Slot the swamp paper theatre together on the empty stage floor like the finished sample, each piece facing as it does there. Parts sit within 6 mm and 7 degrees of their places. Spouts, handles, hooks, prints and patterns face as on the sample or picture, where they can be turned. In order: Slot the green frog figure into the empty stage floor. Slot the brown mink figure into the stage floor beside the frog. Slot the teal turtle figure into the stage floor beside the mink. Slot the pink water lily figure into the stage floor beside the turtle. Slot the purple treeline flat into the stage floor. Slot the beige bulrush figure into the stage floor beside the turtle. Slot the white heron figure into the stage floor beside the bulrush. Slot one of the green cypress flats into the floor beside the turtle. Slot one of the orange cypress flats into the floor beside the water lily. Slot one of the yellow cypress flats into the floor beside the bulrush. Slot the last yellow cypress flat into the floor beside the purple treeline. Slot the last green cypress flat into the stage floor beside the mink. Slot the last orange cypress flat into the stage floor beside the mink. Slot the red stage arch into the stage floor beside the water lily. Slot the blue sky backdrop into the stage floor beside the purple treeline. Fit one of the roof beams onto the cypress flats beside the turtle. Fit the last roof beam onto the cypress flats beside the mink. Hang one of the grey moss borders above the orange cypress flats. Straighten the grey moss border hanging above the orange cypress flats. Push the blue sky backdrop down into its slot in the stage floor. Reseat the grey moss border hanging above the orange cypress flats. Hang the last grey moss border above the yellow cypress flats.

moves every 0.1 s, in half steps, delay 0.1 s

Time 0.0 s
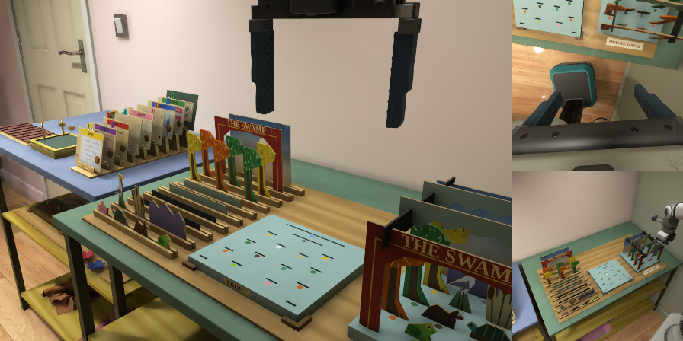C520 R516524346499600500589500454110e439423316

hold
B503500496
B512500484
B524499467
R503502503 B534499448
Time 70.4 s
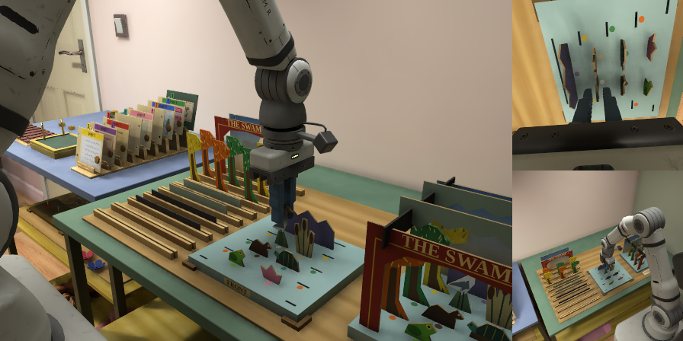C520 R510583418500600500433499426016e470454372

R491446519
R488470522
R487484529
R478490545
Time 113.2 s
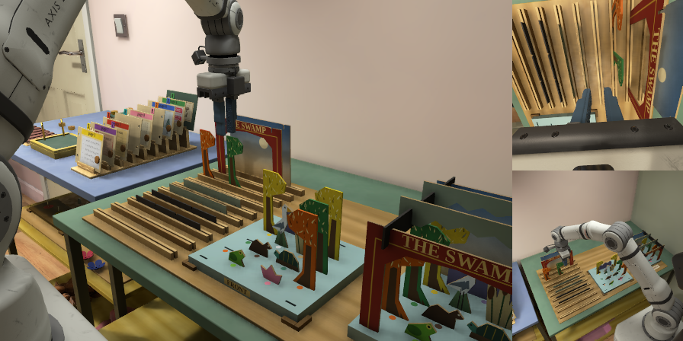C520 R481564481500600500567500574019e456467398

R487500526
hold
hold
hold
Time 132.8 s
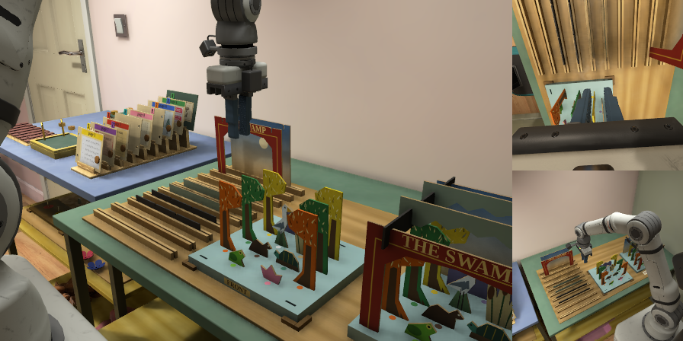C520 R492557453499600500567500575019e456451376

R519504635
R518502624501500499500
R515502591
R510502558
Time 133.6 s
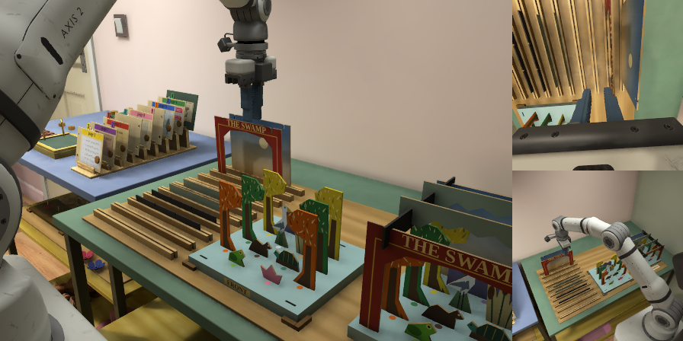C520 R497558484500600500567500575019e463473401

hold
hold
R500498500
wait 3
R498492511
R494486524
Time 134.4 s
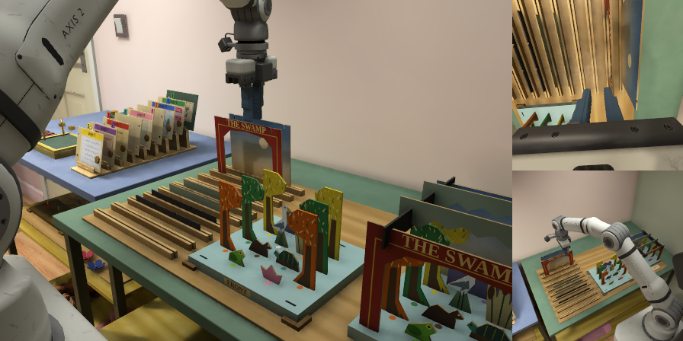C520 R497558484500600500567500575019e463473401

R488480546
R485482556
R486502555
R489530542
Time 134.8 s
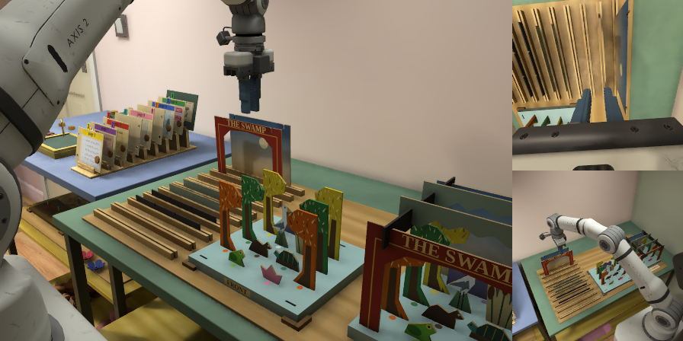C520 R495554492500600500567500575019e462479406

R496556523
R499568510
R499560501
R500544500
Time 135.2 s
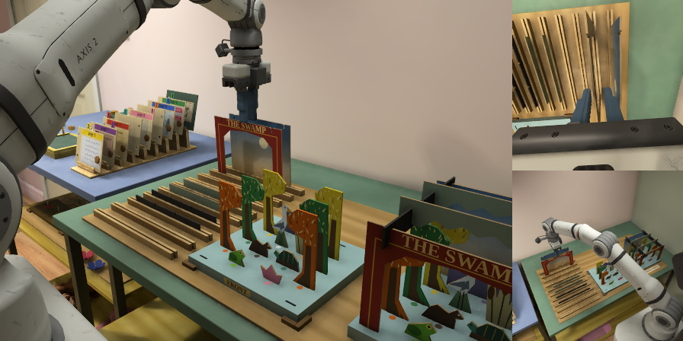C520 R494563498500600500567500575019e463488412

R500520500
hold
hold
R500500500500500500481
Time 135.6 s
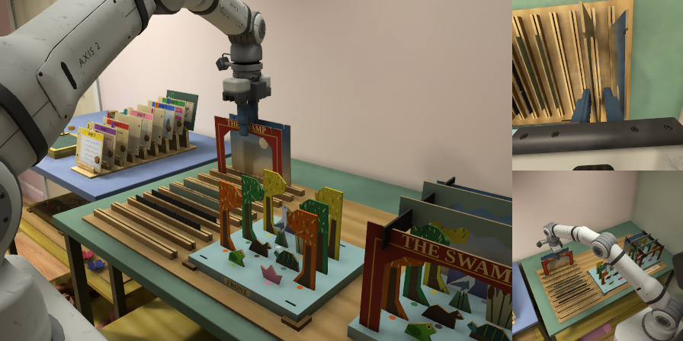C520 R494569498500600500567500575019e463489413

R500500500
hold
hold
hold
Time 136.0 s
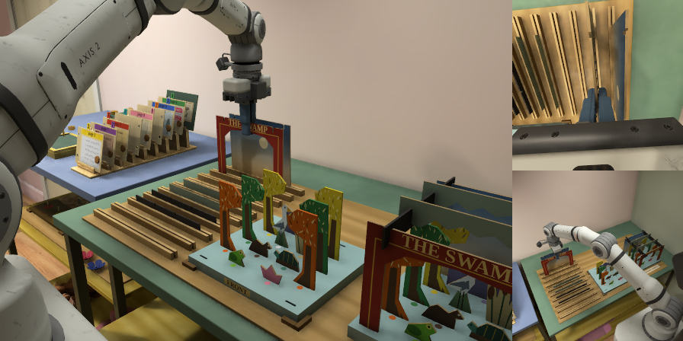C520 R494569498500600500567500575003e463489413

hold
R500482500
R499464499
R492442488
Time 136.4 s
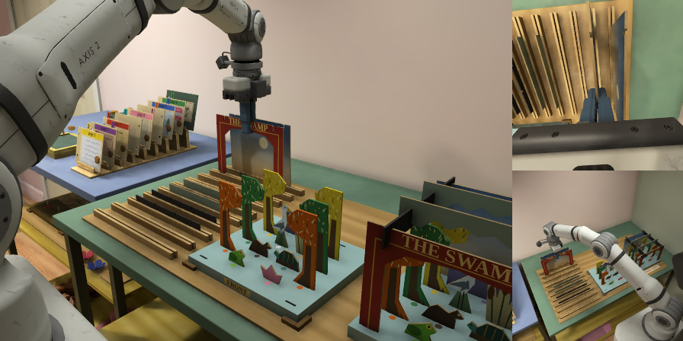C520 R494567498500600500567500575002e463489413

R482438473
R464452444
R449474419
R435492399
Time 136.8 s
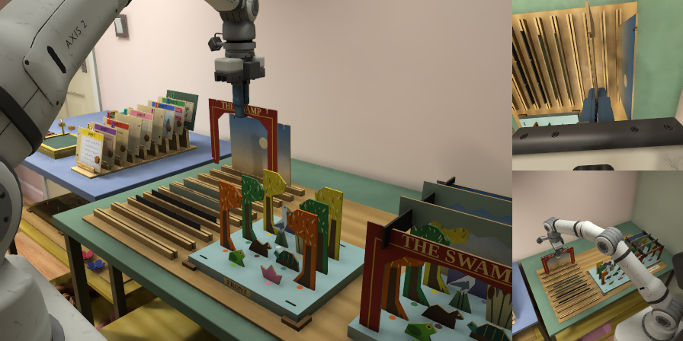C520 R489557491500600500567500575002e460479407

R427500389
R426504385
R427504384
R426504385
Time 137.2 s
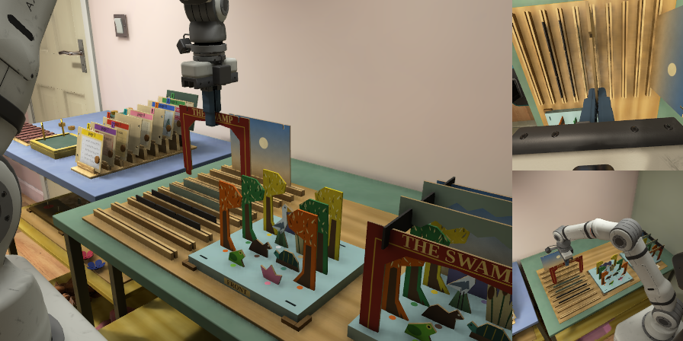C520 R475557469500600501567499575002e452459390

R427504384
R430504383
R441504380
R468504377
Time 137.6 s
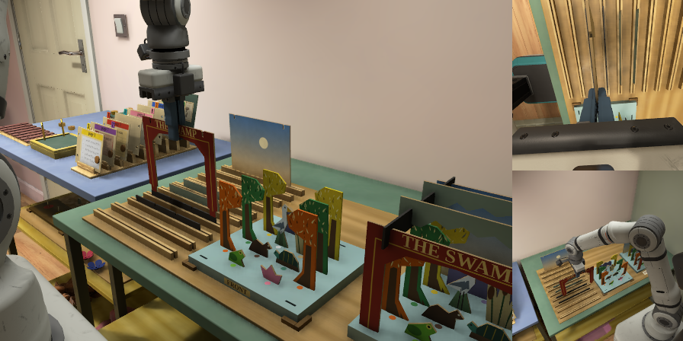C520 R460558446500600501567499575002e444447373

R505504375
R549504385
R579504397
R597504407
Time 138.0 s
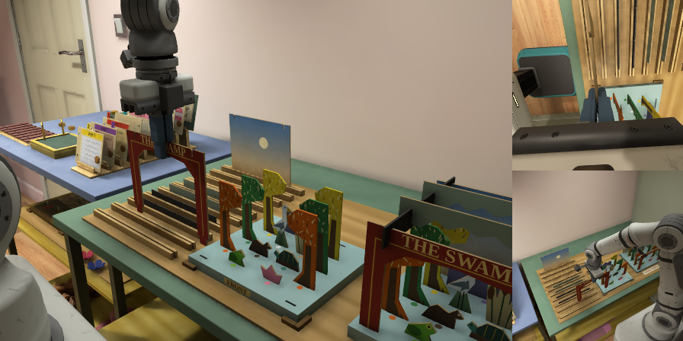C520 R461559424500600501566500575002e441441355

R603504409
R604502411
R602502414
R590502427
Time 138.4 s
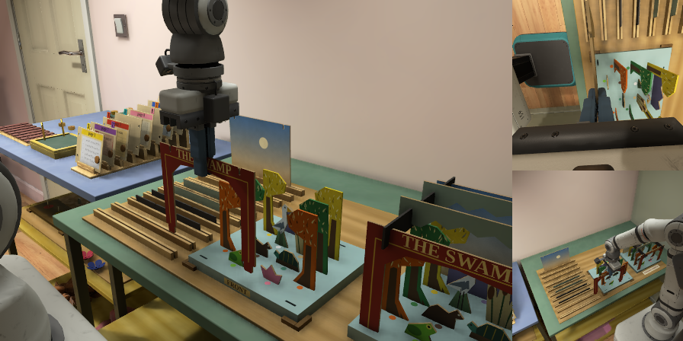C520 R482559403499600501567500575002e444439346

R571506442
R544512466
R522516485
R508514497
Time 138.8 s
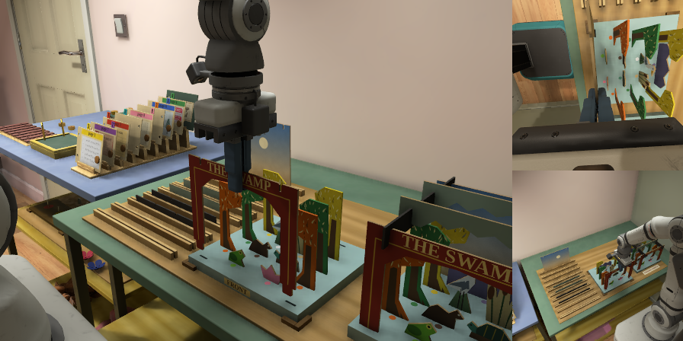C520 R494561393499600500567500575002e447439344

R503508500
R501504501
R501502501
hold
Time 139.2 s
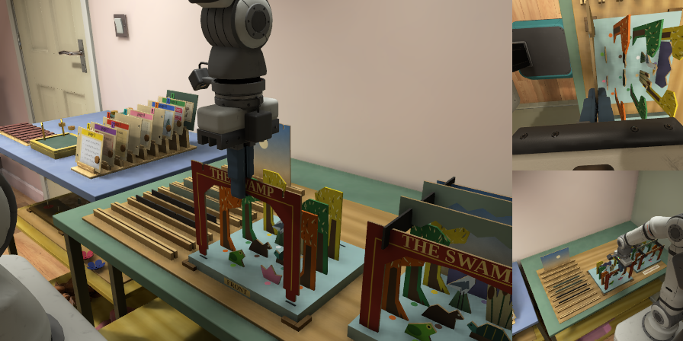C520 R494563393500600500567500575002e448439345

hold
R500500500
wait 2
R499502499
R497504500
R497506500
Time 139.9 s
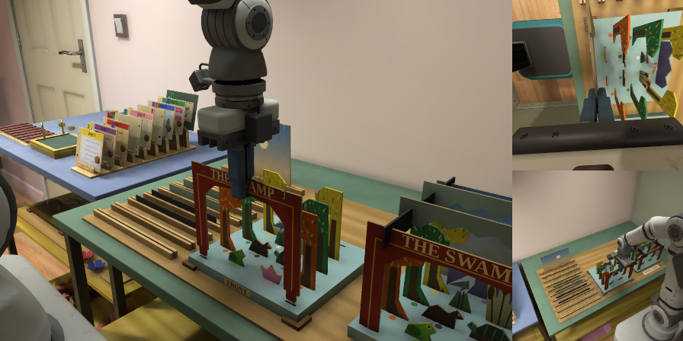C520 R494563393500600500567500575002e448439345

R499508501
R500510500
R500510500
R500510500
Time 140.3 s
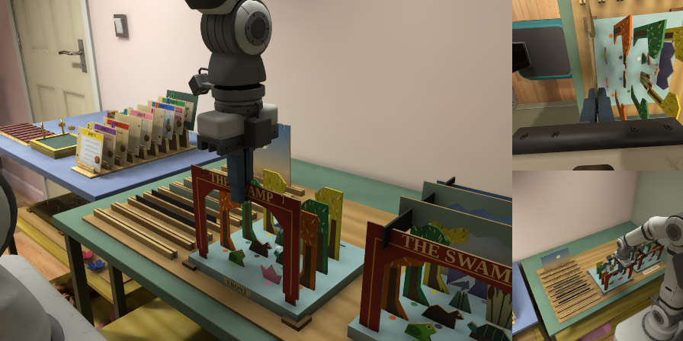C520 R494565393500600500567500575002e449440346

R500508500
R500510500
R500510500
R500508500
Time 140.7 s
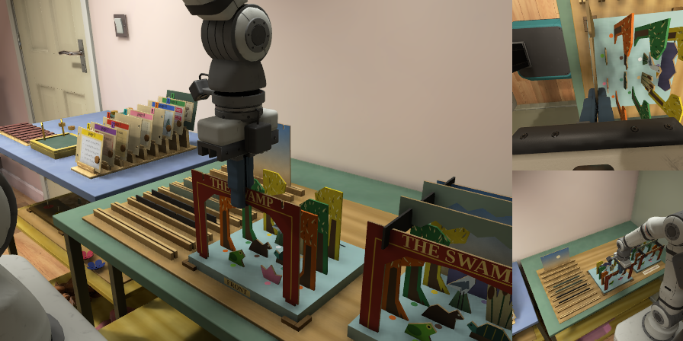C520 R494567393500600500567500575002e450440347

hold
hold
hold
R500500500500500500519
hold
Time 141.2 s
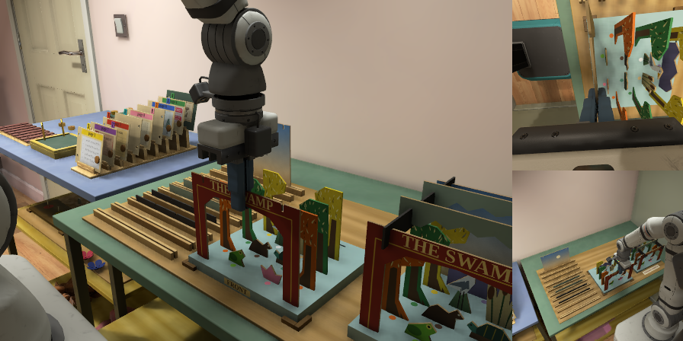C520 R494568393500600500567500575002e451440348

hold
hold
hold
hold
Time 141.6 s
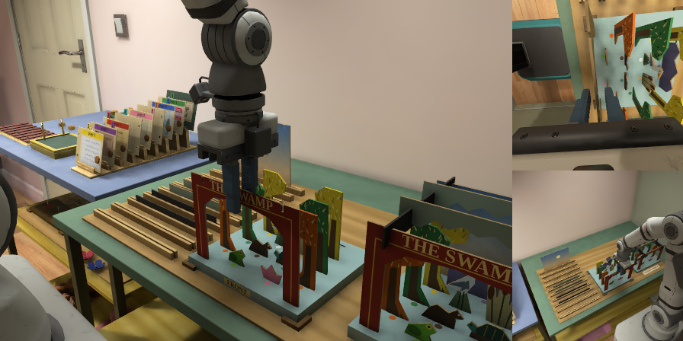C520 R494568393500600500567500575021e451440348

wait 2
R500482500
R500460500
R500434508
R501422523
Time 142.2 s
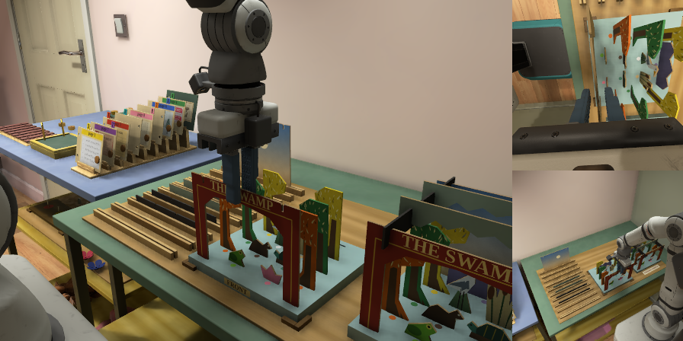C520 R494563393500600500567500575021e449439346

R504436555
R508462587
R509490618
R511502634
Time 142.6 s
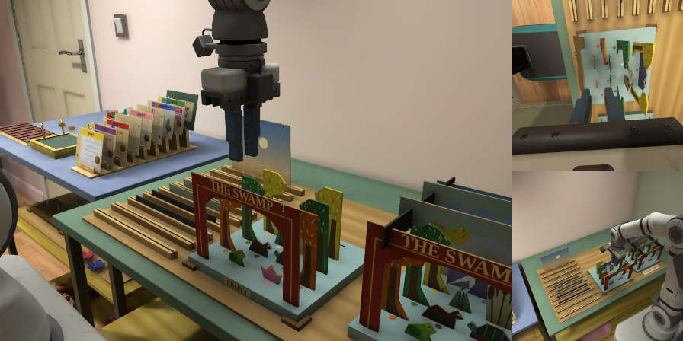C520 R495552406500600500567500575021e447439345

R510508638
R510510638
R510512641
R510512641
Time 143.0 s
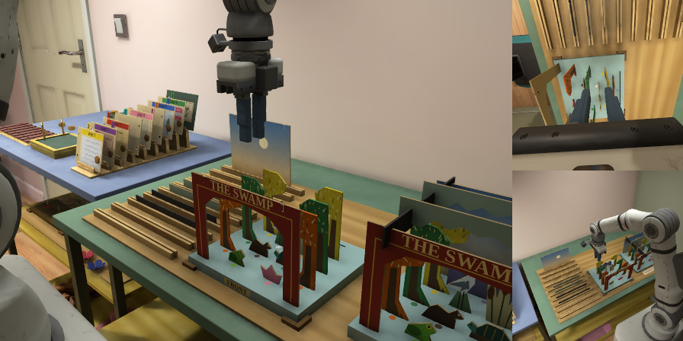C520 R498553433500600499566501575021e455445363

R512510640
R512510640
R512510640
R510510638
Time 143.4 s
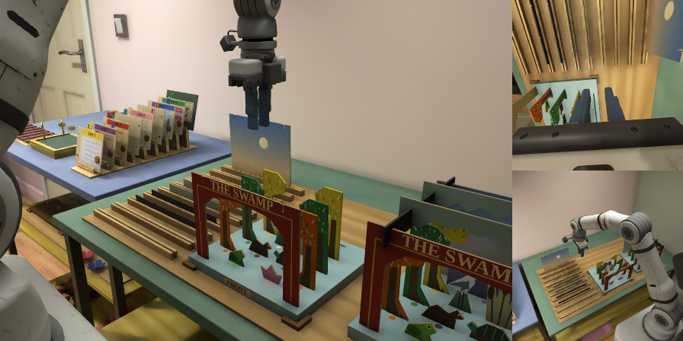C520 R500555458500600499567501575021e461457383

R510510630
R511510617
R509508586
R506504554
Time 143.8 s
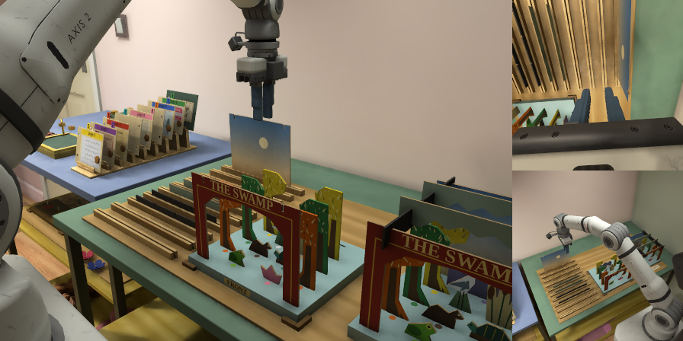C520 R503557487500600499567501575021e466476402

R503500524
R501498511
R500500506
hold
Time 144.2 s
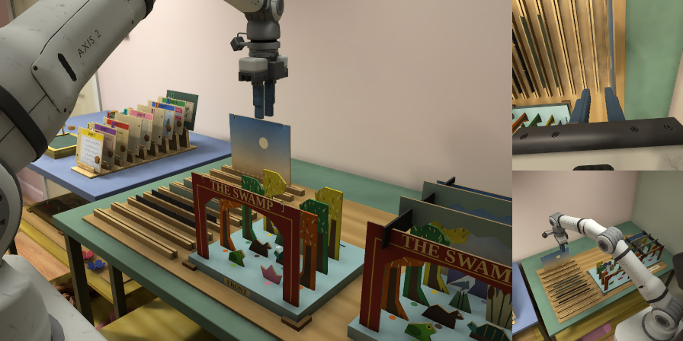C520 R503558492500600500567500575021e467483407

hold
hold
R501500501
hold
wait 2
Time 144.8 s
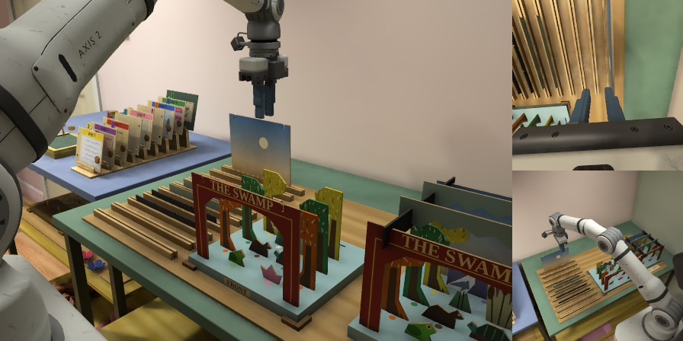C520 R503558492500600500567500575021e467484408

R498492509
R494486524
R490480544
R486482557
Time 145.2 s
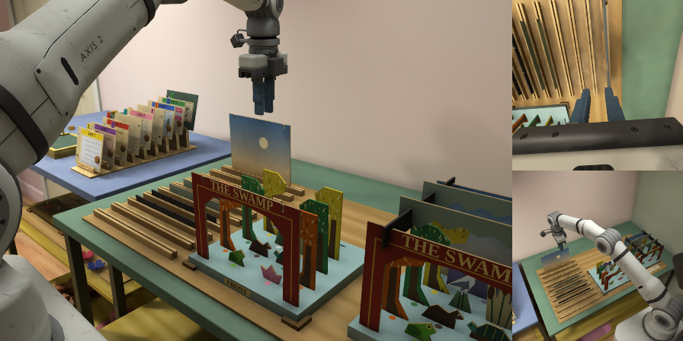C520 R503556495500600500567500575021e467486409

R487502553
R489530542
R496558523
R498570511
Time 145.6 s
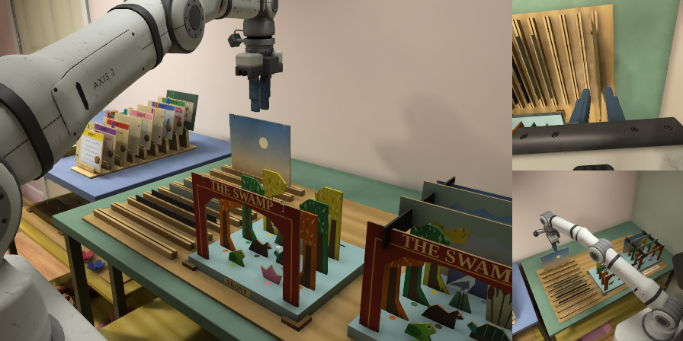C520 R501558505500600500567500575021e467503418

R499560501
R500542500
R500520500
hold
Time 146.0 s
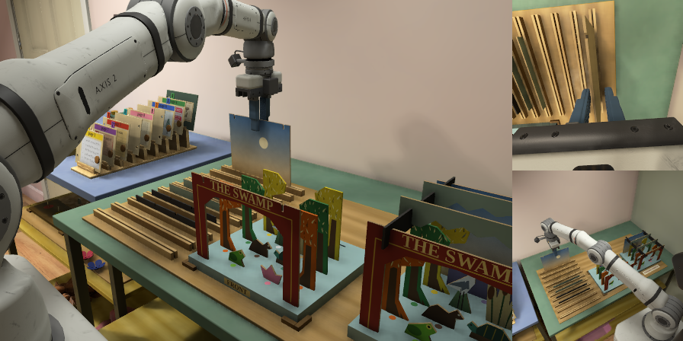C520 R500569505500600500567500575021e467506419

hold
R500498500500500500479
hold
hold
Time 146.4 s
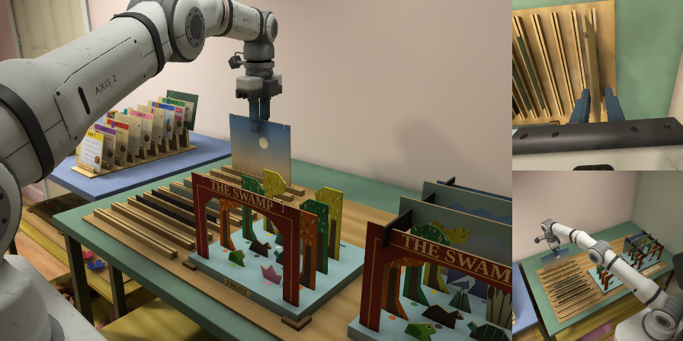C520 R500569506500600500567500575017e467506419

hold
hold
hold
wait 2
R499482499
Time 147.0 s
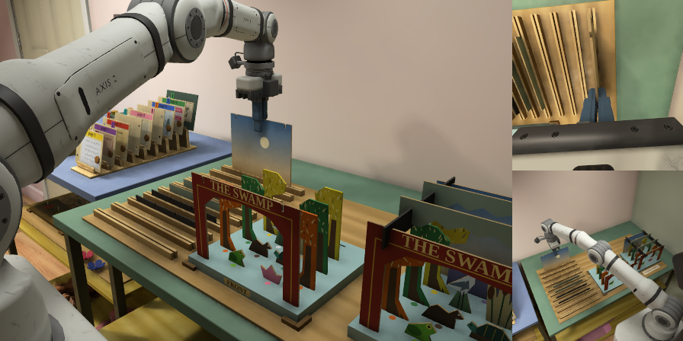C520 R500569506500600500567500575002e467506419

R500462497
R503442484
R511440467
R522456436
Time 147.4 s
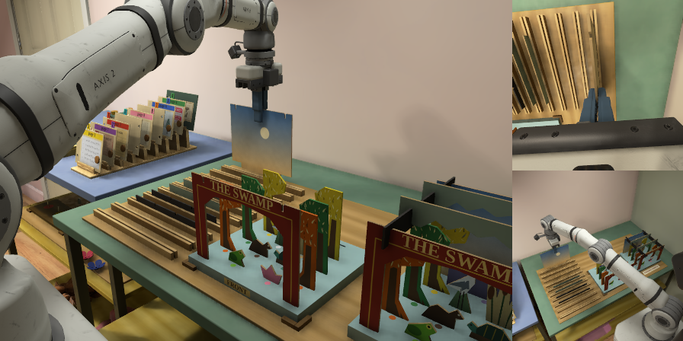C520 R501562504500600500567500575002e467503418

R531480409
R538498386
R541502373
R542504366
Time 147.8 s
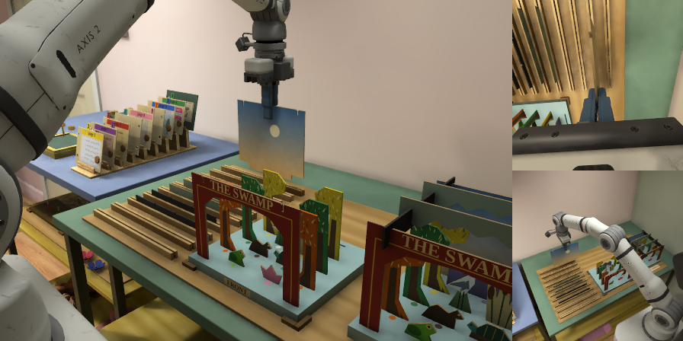C520 R507558485500600500567500575002e468481405

R544504365
R544504365
R545506366
R544506367
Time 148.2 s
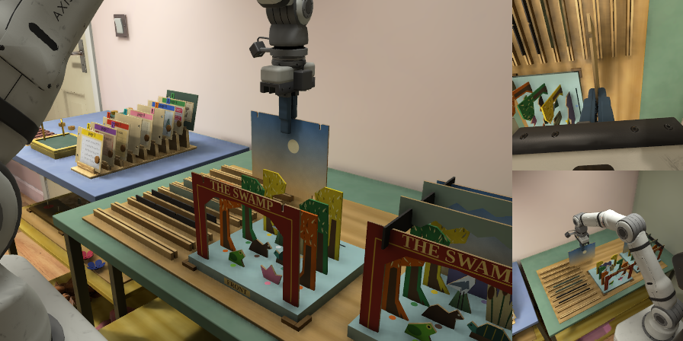C520 R516559458500600500567500575002e469464388

R543504369
R538504386
R530504406
R520510442499500499500
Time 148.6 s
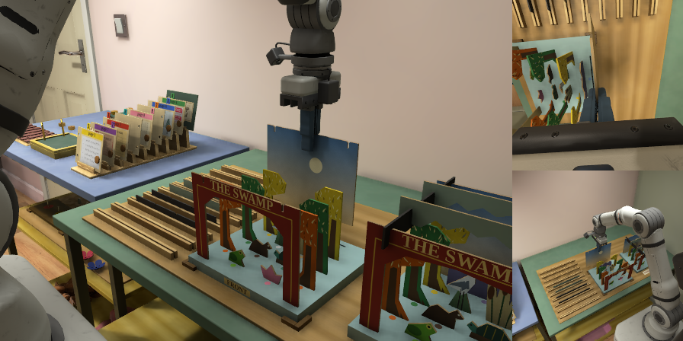C520 R523560434499600500567500575002e471455374

R510516471
R504516493
R501512499
hold
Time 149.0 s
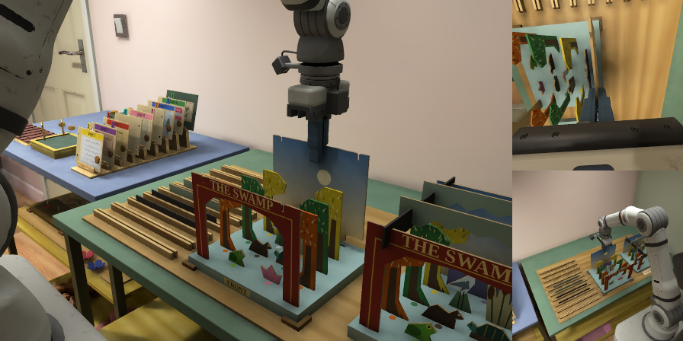C520 R525562428500600500567500575002e471454370

R499502499
hold
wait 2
R500500500
R500504500
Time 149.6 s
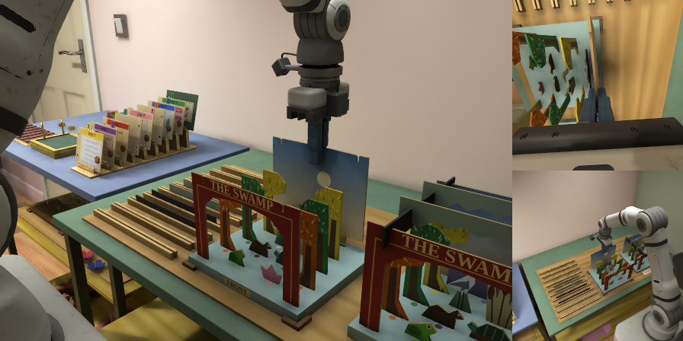C520 R525563428500600500567500575002e472454370

R499508499
R499510499
R500508500
R500508500
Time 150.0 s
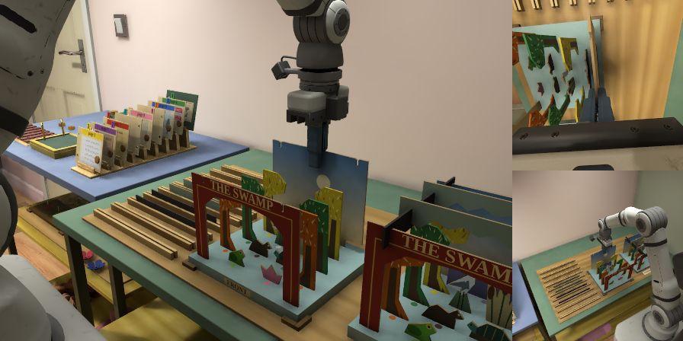C520 R525564428500600500567500575002e472454371

R501510499
R500514500
R501518499
R501518499
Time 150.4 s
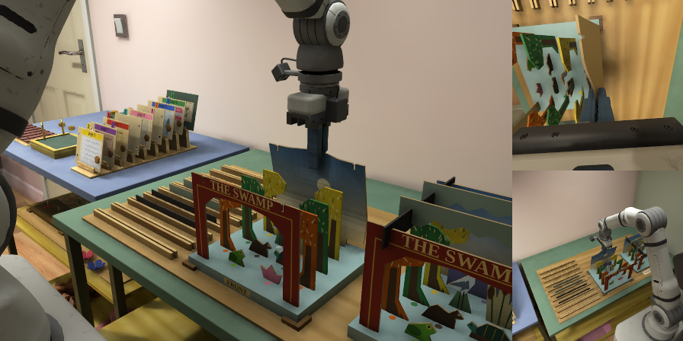C520 R525566428500600500567500575002e472455371

R500514497
R499510499
hold
hold
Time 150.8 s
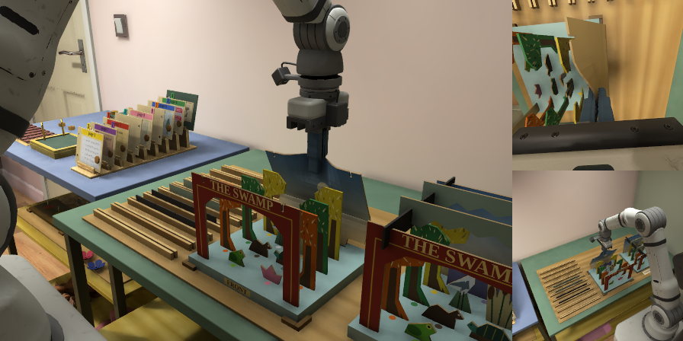C520 R525567428500600500567500575002e473455372

hold
R501502499
hold
R501506499
R501510499
